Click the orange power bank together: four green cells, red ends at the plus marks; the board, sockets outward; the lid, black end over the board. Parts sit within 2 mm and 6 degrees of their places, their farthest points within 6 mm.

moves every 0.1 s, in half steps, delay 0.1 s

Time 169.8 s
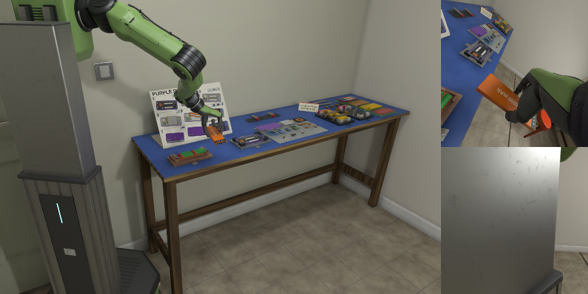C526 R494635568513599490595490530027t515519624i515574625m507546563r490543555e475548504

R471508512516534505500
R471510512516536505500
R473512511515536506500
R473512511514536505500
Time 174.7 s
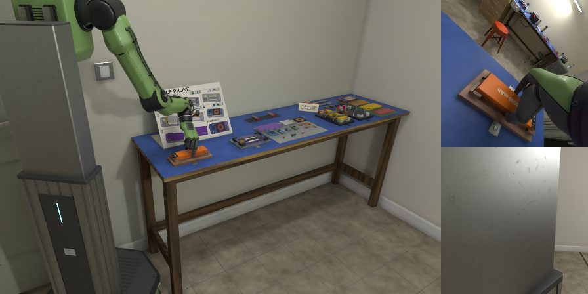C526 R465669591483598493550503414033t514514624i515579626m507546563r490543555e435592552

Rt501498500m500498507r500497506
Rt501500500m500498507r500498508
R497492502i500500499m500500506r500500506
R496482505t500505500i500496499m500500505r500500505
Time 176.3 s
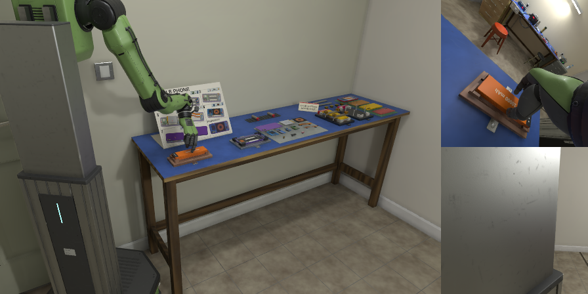C526 R464664592483598493550502414020t515527624i515580625m507544574r490540566e435593552

Rt500504500
Rt500503500
Rt500503500
Rt500503500
Rt499503500
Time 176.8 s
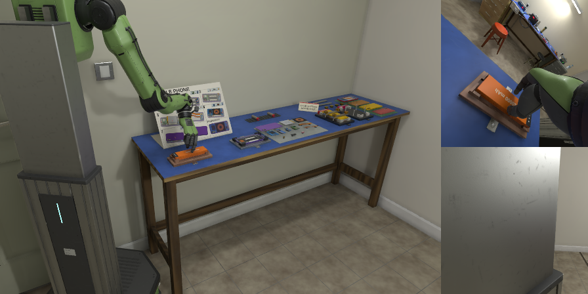C526 R464664592483598493550502414015t515532624i515580625m507544574r490540566e435593552

Rt499503500
Rt500503500
Rt500503500
Rt500504500
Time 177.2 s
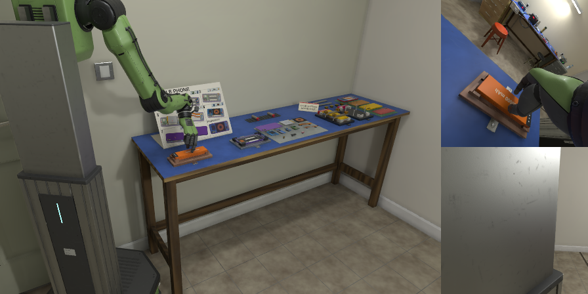C526 R464664592483598493550502414012t515535624i515580625m507544574r490540566e435593552

hold
Rt500504500
Rt500504500
Rt500504500
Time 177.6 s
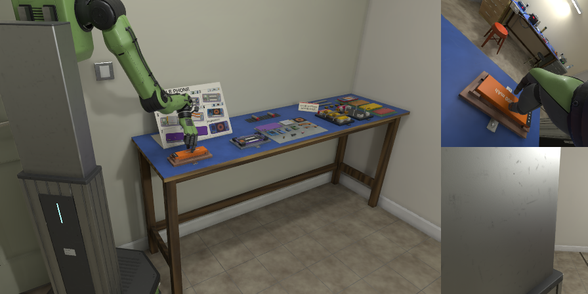C526 R464664592483598493550502414007t515539625i515580625m507544574r490540566e435593552

Rt500501499i500497500
Rt501505498i501492500m500500499r500500498
Rt500501500i500496500m499500500r501500500
Ri500495500
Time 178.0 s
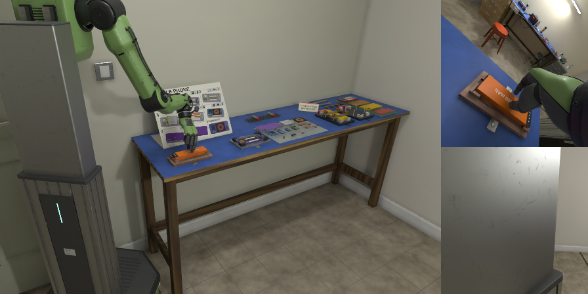C526 R464664592483598493550502414001t516543623i515575625m507544574r490540565e435593552

Ri499495500m500500501r500500501
Ri500495500
Ri500495500
Ri500495500
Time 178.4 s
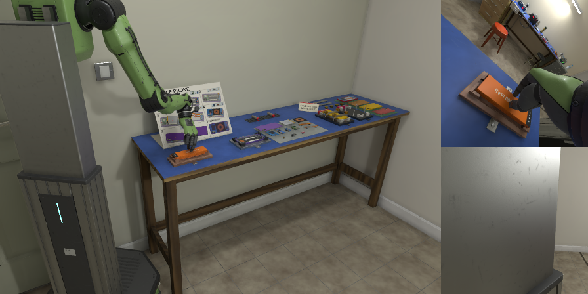C526 R464664592483598493550502414000t515543624i515571625m506543574r490540566e435593552

Ri500495500
Ri500495500
Ri500495500
Rt500499500i500495500
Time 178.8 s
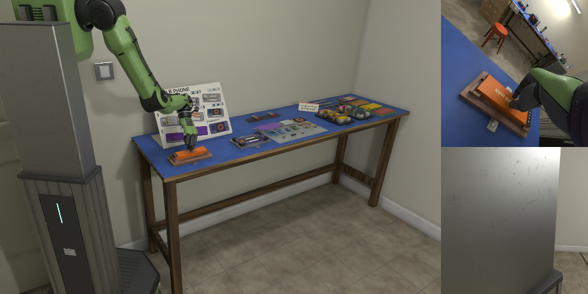C526 R464664592483598493550502414000t515543624i515565625m506543574r490540566e435593552

Ri501495500
Ri501495500
Rt500489500i500502500
hold
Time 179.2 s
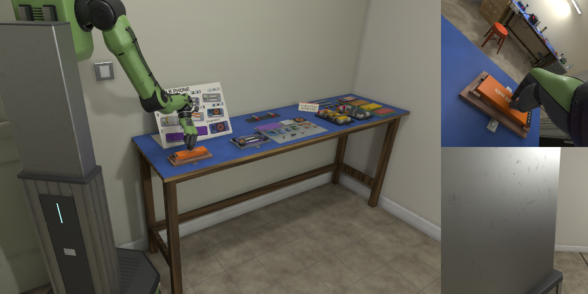C526 R464664592483598493550502414000t515542624i516559626m506544574r490540566e435593552

hold
hold
hold
hold
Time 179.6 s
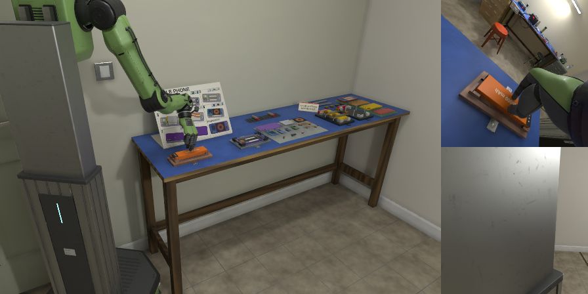C526 R464664592483598493550502414007t515531624i516562626m506544575r490540566e435593552

Rt500506500i500495500
hold
Ri501494500
Rt500505500i501494500
Rt500504500i501494500
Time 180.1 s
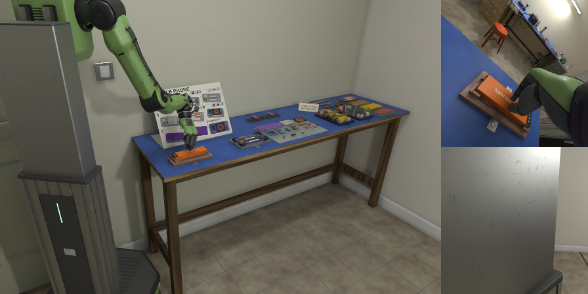C526 R464664592483598493550502414000t515537624i516558626m506544575r490540566e435593552

Rt500504500i501494500
Rt500501499i500497499
Rt500506498i501492497m500500499r500500499
Rt500509497i501492497m500500497r500500497
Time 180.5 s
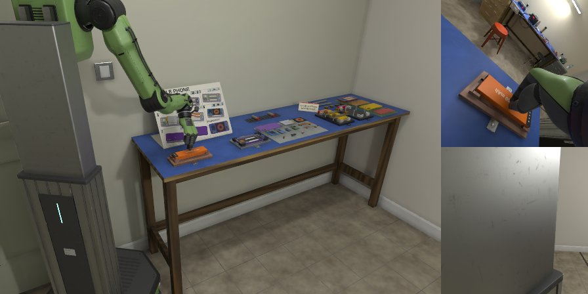C526 R464664592483598493550502414000t515539625i517551625m506544575r490540566e435593552

Rt500506499i500498499
Rm500500497r500501498
Rt500505499i500501500m500500499
Ri500502501m500500501r500500501
Rt500504499i500502501m500500502r500500502
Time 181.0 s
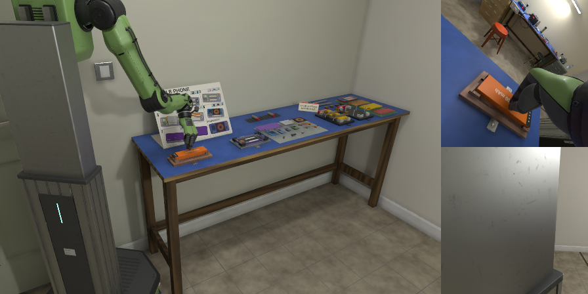C526 R464664592483598493550502414000t515538625i517549625m506544571r490541563e435593552

Rm500500502
Rt501508498i501495498m499500500r500501500
Rm500500498r500500498
Rm500500497r500500497
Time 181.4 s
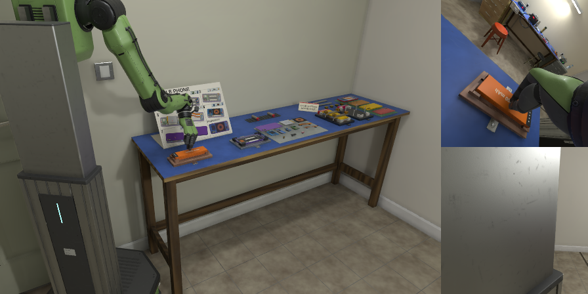C526 R464664592483598493550502414000t515541625i517552626m506544573r490541565e435593552

R499506498m500500497r500500497
R500512497t501505498i501495498
R502516499m500500498
R503516500503500500500r500500499
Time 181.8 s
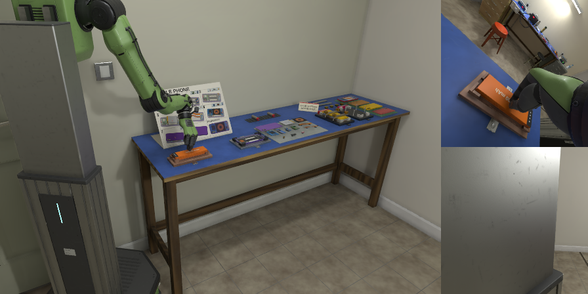C526 R464665592483598493550502414000t515541625i517552625m506544569r490541561e435592552

R503522500
R503526500t500505498
R502530503i501497499
hold
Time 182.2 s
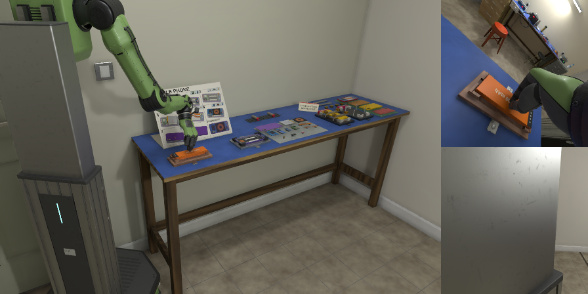C526 R464666591484598494550503413000t514540624i517551625m506544568r490541561e435592552

R502532503
Ri500497499
Rt501507498
Ri500497499
R501526504
R501514504t502508499i501496500
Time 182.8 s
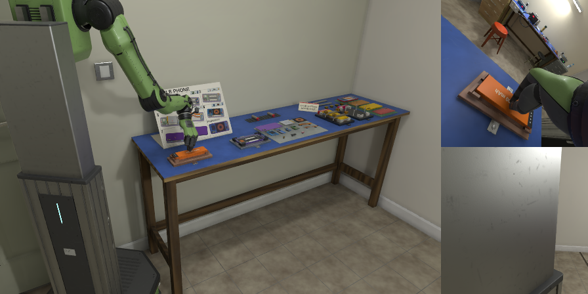C526 R464666591484599494550503413000t514540624i517551625m506544568r490541561e435592553

R501498504503496500500t501506499i500497500
R501478502503496498500t501493501i499509502m500500502r500500502
R502456499506494495500t501476501i499524501m500500505r500499504
R498442497511492492500t501469500i499530500m500500506r500499505
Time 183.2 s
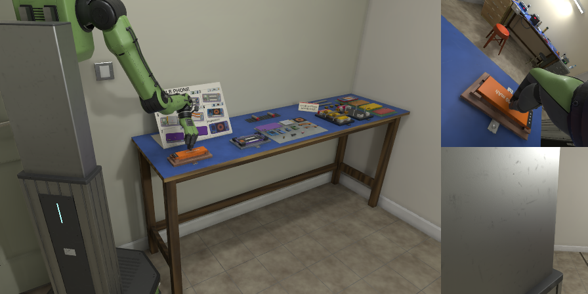C526 R465663592485599495552503415000t514538625i516554626m506544569r490541562e435593550

R496440495517488489500t500475499i499527498
R496444495520488487500i499514498
R498450497522488489500
R498456497518490491500
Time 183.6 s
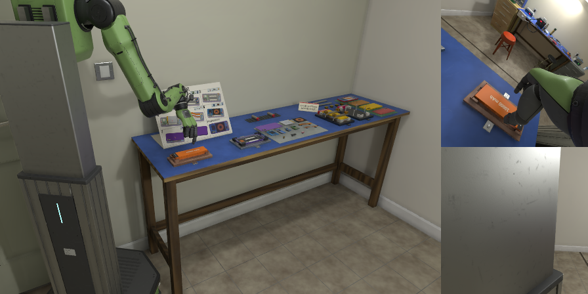C526 R464650592494599508560510421039t515510625i515584626m506544574r490540566e438592536

R496468498512492493500
R496484498
R498496501
hold
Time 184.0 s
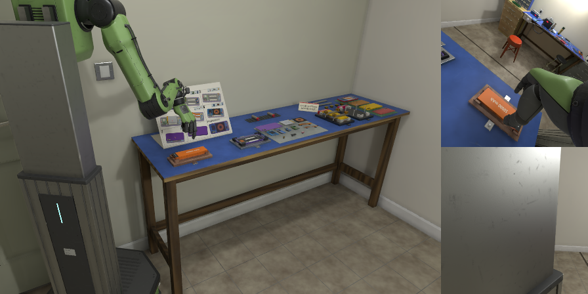C526 R464645591497599514563513423040t515509624i515584626m506544574r490540566e439592532

hold
hold
hold
hold
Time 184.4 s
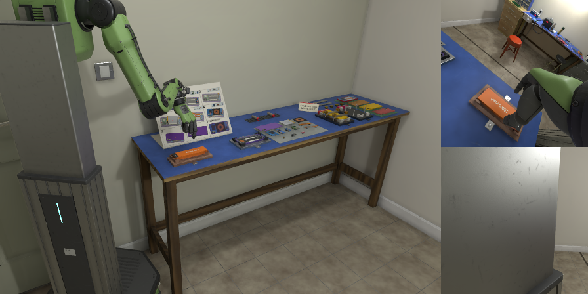C526 R464645592496599514563513423040t515509624i515584626m506544574r490540566e439592532

hold
hold
hold
hold
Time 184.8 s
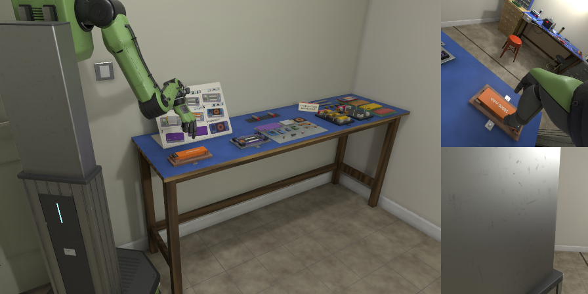C526 R464645592496599514563513423040t515509624i515584626m506544574r490540566e439592532

hold
hold
hold
hold
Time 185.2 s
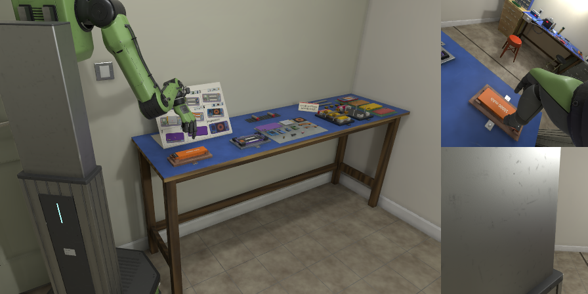C526 R464645592496599514563513423040t515509624i515584626m506544574r490540566e439592532

done
